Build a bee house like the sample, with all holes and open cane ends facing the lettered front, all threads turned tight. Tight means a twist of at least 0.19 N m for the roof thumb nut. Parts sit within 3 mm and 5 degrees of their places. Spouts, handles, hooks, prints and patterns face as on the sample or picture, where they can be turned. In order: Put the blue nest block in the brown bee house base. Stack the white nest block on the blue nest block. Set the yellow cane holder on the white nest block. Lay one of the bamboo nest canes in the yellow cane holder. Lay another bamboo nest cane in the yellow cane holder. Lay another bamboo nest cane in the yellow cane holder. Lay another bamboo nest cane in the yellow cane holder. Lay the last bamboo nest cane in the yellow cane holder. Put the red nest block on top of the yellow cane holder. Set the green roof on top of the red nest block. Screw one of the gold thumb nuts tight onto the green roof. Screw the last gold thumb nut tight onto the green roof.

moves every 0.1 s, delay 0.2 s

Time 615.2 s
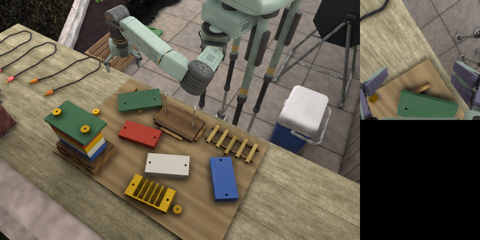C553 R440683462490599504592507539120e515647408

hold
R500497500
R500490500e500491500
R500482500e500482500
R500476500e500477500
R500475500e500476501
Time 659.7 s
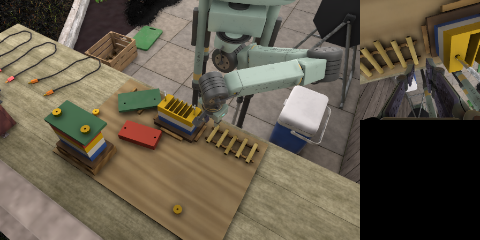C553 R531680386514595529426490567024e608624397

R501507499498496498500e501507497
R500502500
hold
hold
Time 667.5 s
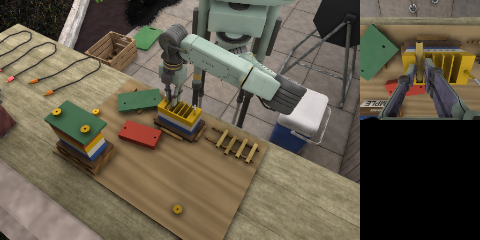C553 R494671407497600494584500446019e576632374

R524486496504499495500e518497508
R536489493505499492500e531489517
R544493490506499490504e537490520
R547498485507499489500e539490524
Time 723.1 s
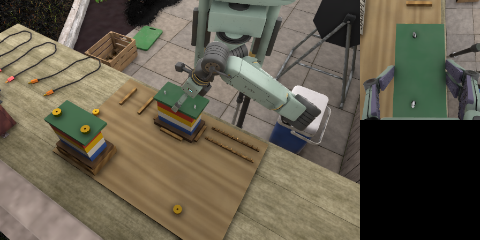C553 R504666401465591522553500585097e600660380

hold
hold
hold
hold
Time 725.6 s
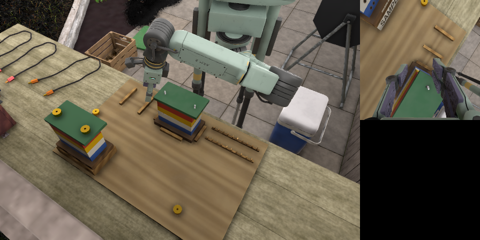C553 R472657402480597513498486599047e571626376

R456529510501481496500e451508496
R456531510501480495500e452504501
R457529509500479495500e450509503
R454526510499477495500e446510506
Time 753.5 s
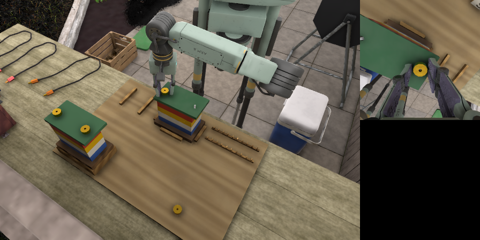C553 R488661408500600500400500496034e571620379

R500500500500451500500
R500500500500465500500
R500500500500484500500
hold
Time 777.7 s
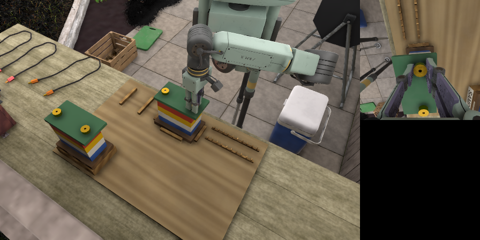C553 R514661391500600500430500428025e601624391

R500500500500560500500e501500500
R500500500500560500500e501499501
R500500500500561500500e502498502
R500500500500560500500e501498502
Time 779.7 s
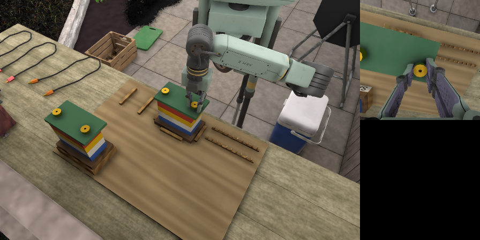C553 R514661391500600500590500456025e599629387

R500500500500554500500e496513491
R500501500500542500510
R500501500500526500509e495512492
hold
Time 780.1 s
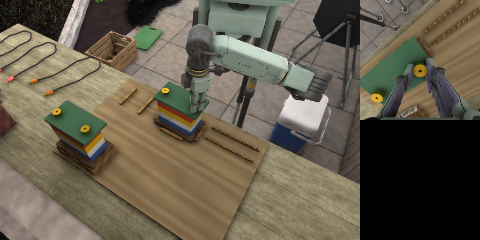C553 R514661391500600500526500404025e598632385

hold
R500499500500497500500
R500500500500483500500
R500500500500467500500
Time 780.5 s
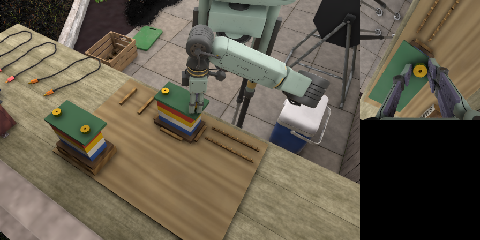C553 R514661391500600500504500400034e597635383

R500499500500452500500e512470522
R500499500500444500500
R500499500500439501500e510469526
R500499500500438501500e505486513
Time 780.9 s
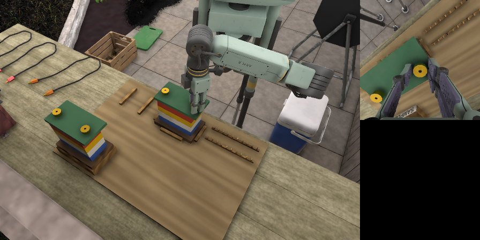C553 R514661391500600500545500410034e600628388

R500500500500439500500e501496503
R500500499501439500500e500499501
R500500500500440501500e501498502
R500500500500440501500e500502499
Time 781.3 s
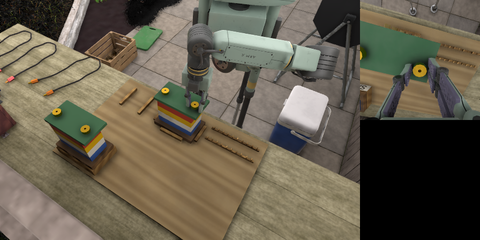C553 R514661391500600500598500479034e602620394

R500500500500439500500e500501499
R500500500501439500500e500499501
R500500500500439500500e500500500
R500500500500438500500e500501499
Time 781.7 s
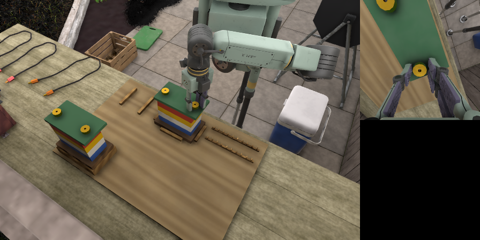C553 R514661391500600500578500562034e602619395

R500500500500440500500e500501499
R500500500500439500500e500500500
R500500500500440500500e501499501
R500500500500438501500e500502499
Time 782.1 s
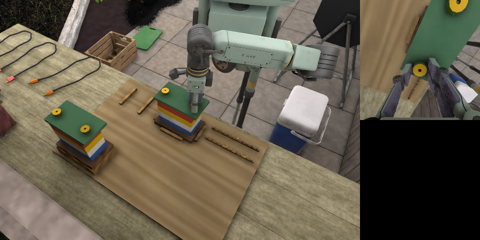C553 R514661391500600500501500600034e602619395

R500500500500438501500e500502499
R500500500501438500500e500500500
R500500500501439500500e499501499
R500500500500439500500e500501499
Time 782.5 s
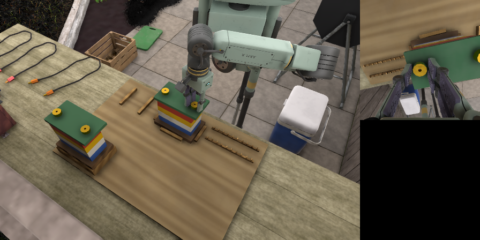C553 R514661391499600500423500564034e602620394

R500500500500439500500e500499501
R500500500500438500500e500496503
R500500500500439500500e501496503
R500500500500440500500e501496503
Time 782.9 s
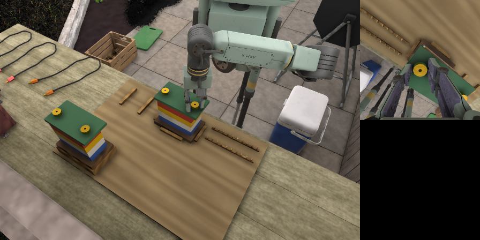C553 R514661391500600500402500482034e602619395

R500500500501446500500e502488510
R500500500501456500500
R500499500500475500500
R500500500500491500500
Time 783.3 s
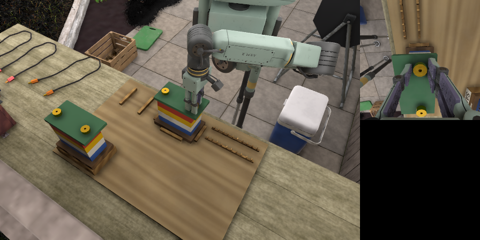C553 R514661391500600500449500414034e603616397

hold
hold
R500500500500500500466
hold
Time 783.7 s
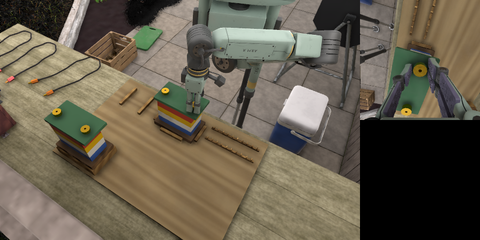C553 R514661391500600500470500405034e603612401

R500500500
hold
hold
hold
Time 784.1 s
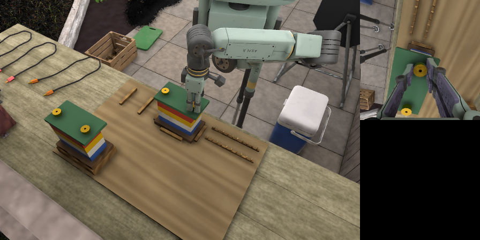C553 R514661391500600500470500405026e603612401

hold
hold
R500500500499503501500
R500499500499517501500e500513490
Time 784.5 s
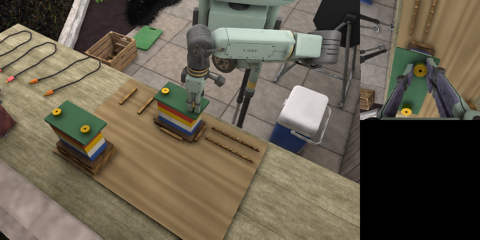C553 R514661391500600500470500405025e603612401

R500499500500533500500
R500499499500548500500
R500500500500556500500e491536470
R499500500500560500500e490533473
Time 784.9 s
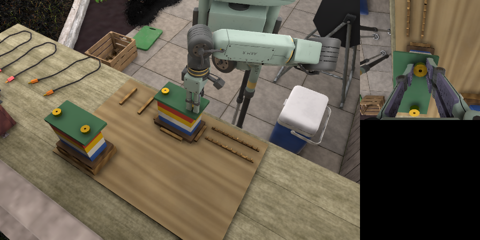C553 R514661391500600500448500415025e603617397

R499500500500562500500e493519485
R499500500500562500500e497506495
R499500500500562500500e501499501
R499500500500561500500e501497502
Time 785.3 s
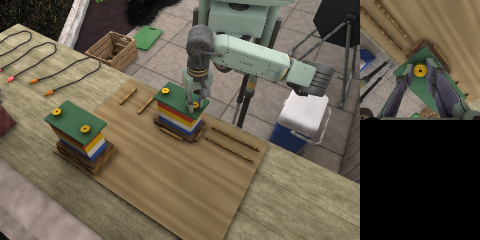C553 R514661391500600500402500482025e600629387

R499500500500561500500e500499500
R499500500500561500500e500499500
R499500501500562500500e500499500
R499500501500561501500e500500500
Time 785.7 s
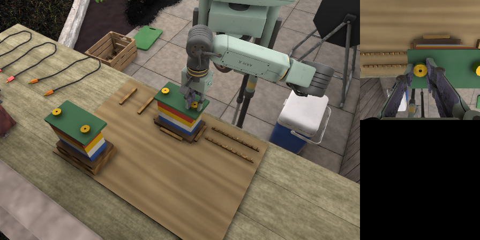C553 R514661391500600500424500565025e599629387

R499500501500561501500e500501500
R499500501499561500500e500500500
R499500501499560500500e501497502
R500500501500561500500e501497502
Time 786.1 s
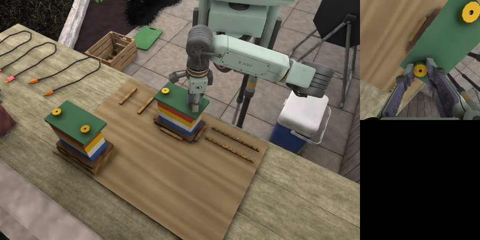C553 R514661391500600500504500600025e599629387

R500500501500560500500e501499501
R500500501500562500500e500502499
R500500501500562500500e500503498
R500500501500562500500e500502499
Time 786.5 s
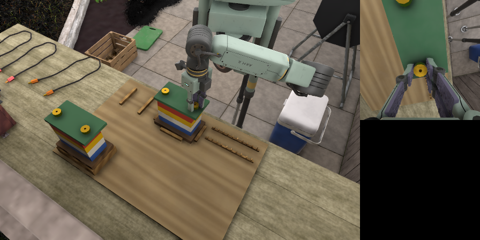C553 R514661391500600500579500561025e599629387

R500500501500561501500e501501500
R500500501500562501500e501500501
R500500501500561500500e502498502
R500500500500560500500e501501500
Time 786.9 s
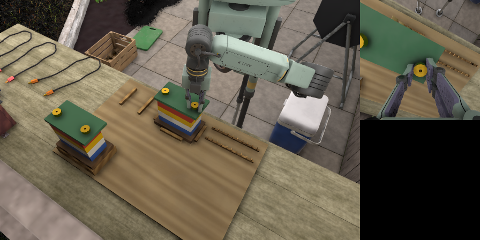C553 R514661391500600500597500476025e599629386

R501500500500560500500e498509494
R500500500500552500500
R500500500500544500510e491522485
R500500500500525500509
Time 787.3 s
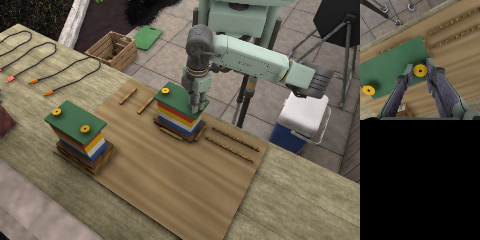C553 R514661391500600500544500410025e599630386

R500500500500509500500
hold
R500500500500497500500
R500500500500483500500
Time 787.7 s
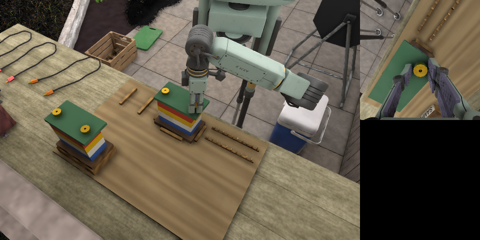C553 R514661391500600500504500400034e596636382

R500499500500467500500
R500499500500452500500e514470522
R500500500500443501500
R500500500500438501500
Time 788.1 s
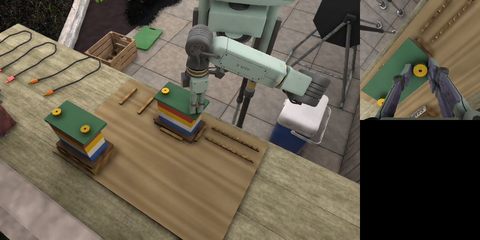C553 R514661391500600500526500404034e598633384

R500500500500438500500e506476519
R500499500500439500500e502489509
R500500499500439501500e501500501
R500500500500440501500e501503498
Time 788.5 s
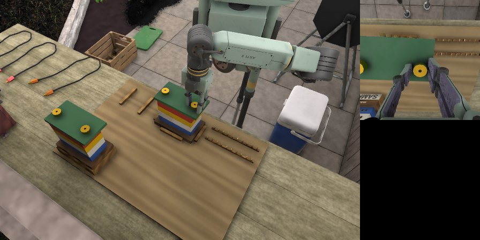C553 R514661391500600500590500457034e602620394

R500500500501439500500e500502498
R500500500501438500500e500500500
R500500500500439500500e500502499
R500500500500438500500e500502499
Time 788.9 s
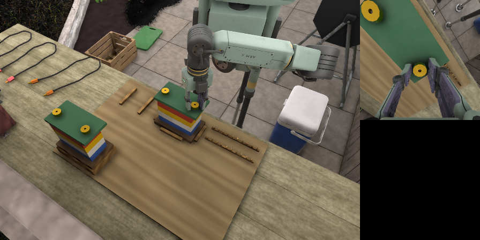C553 R514661391500600500590500543034e602619394

R500500500500440500500e500500500
R500500500500438500500e501497502
R500500500500440500500e500501499
R500500500500439500500e500501499
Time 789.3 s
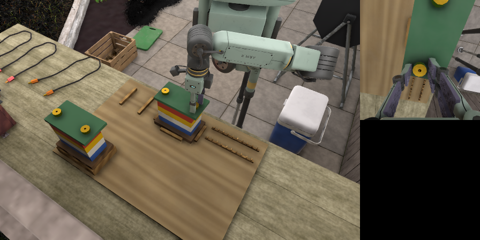C553 R514661391500600500523500597034e602620394

R500500500500439501500e501500501
R500500500500439501500e501497503
R500500500500440500500e500500500
R500500500501438500500e499501499
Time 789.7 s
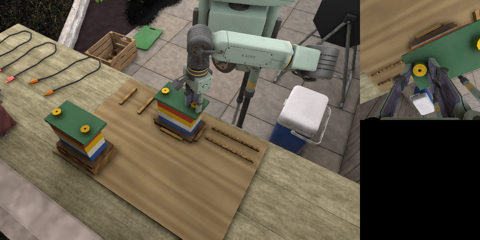C553 R514661391500600500439500579034e602619395

R500500500501439500500e500500500
R500500500500439500500e500500500
R500500500500439500500e500501499
R500500500500439500500e500500500
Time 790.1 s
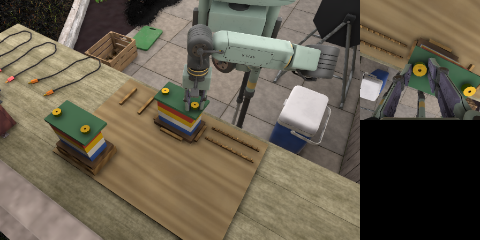C553 R514661391500600500400500503034e602619395

R500500500500441500500e502491508
R500500500500446500500e502491508
R500500500500456500500e502488510
R500500500501474500500
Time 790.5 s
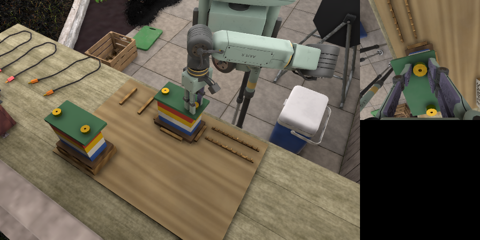C553 R514661391500600500433500426034e602618396

hold
hold
hold
R500500500500500501466
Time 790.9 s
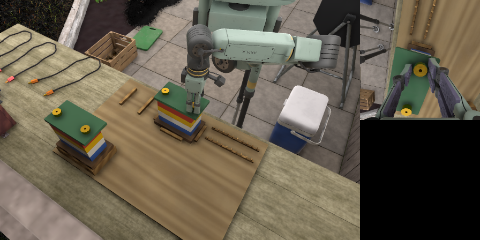C553 R514661391500600500470500405034e603614399

hold
hold
hold
hold
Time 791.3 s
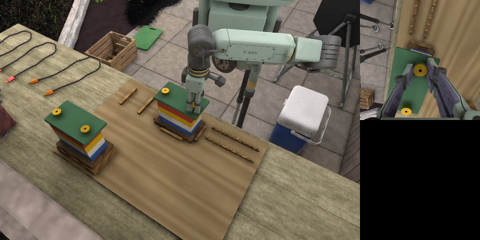C553 R514661391499600500470500405026e603615399

hold
hold
hold
R500500500500509499500
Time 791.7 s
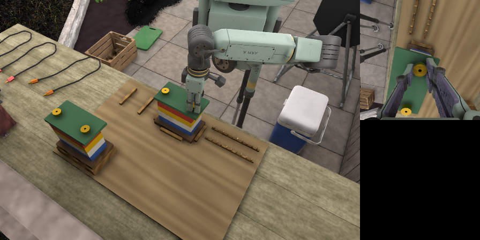C553 R514661391499600500470500405025e603615399

R500500500499525499500
R500500500499541500500e495527477
R500500500500553500500
R500500500500559500500e491530476
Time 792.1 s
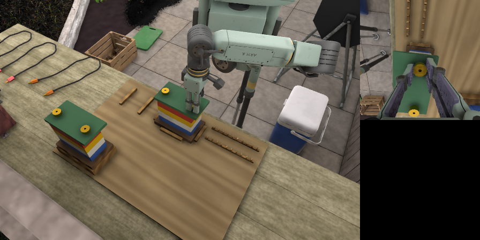C553 R514661391500600500448500415025e603617397

R499500500500560500500e495515488
R499500500500560500500e498506495
R499500500499560500500e499503498
R499500500499561500500e499502498
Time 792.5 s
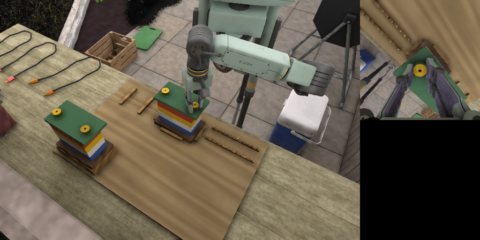C553 R514661391500600500401500483025e600628388

R499500500500562500500e500501499
R499500500500562500500e500500500
R499500500500561500500e500500500
R499500500500561500500e501496502
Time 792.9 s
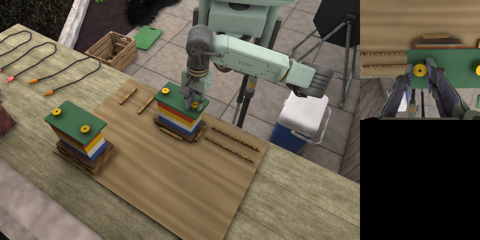C553 R514661391500600500424500565025e599629387

R499500500499562500500e501496502
R499500500499562500500e500498501
R499500500499561500500e499501499
R499500500499560500500e499501499
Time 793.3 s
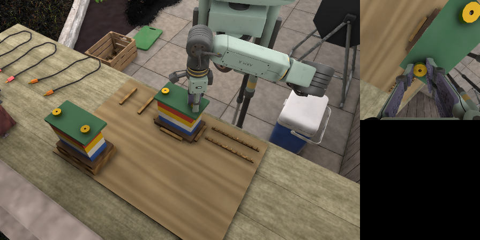C553 R514661391500600500504500600025e600629387

R499500500499562500500e499501499
R499500501499562500500e499501499
R499500501500560500500e501499501
R499500501500562501500e501498502
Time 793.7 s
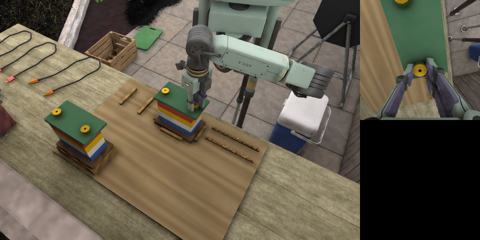C553 R514661391500600500580500561025e599629387

R499500501500561501500e502498502
R499500501500561500500e501498501
R499500501500562500500e501500500
R499500501500562500500e501502499
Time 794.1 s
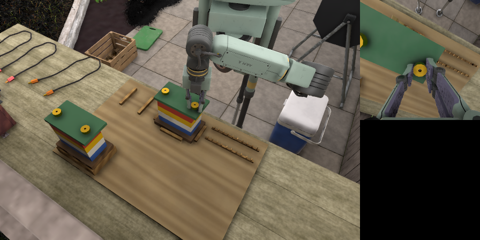C553 R514661391500600500597500477025e599629387

R500500501500560500500e497509494
R500500501500556500500e493519487
R500500501500550500500e496512492
R500500501500535500510e499503498
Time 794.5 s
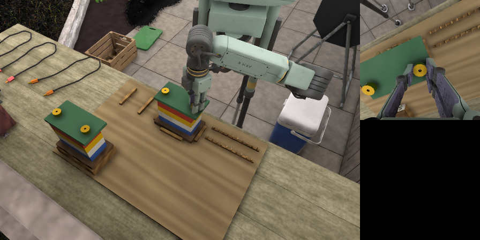C553 R514661391500600500544500410025e599630386

R499500501500516500509
hold
R500500500500500500500
R501500500500491500500
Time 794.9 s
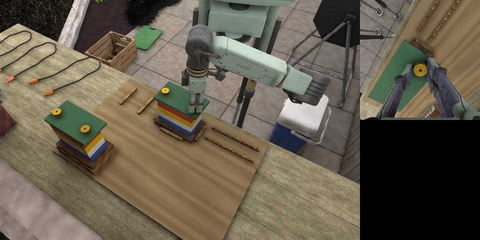C553 R514661391500600500504500400033e597634384

R500500500500475501500
R500500500500459501500e511475519
R500500500500447500500
R500500500500442500500
